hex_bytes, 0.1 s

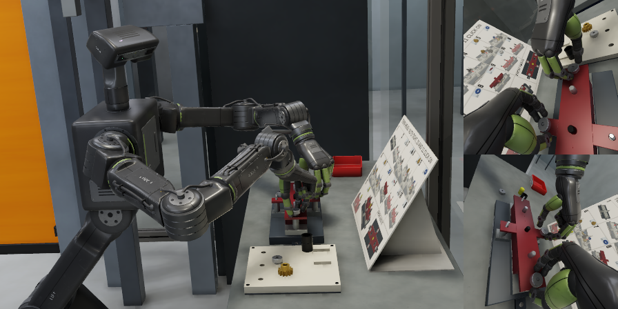R 120 613 1566, 1 100 0, 64 0 77, 27, tips 15 26 124, 25 68 126, 7 67 125, -10 41 61, -21 39 55. L 181 613 1688, 0 100 2, -51 -2 86, 25, tips 15 -28 124, 25 -68 125, 6 -67 125, -10 -41 59, -21 -40 54. Base. Camera 703, -2 28 96, 100 7 0

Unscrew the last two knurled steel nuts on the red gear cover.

800800800808809A39B808008008007F38017F48008008008017F480F8008008007FB7FE8067F4801A35B8D800800800800800800800800800800801817800800800800800800
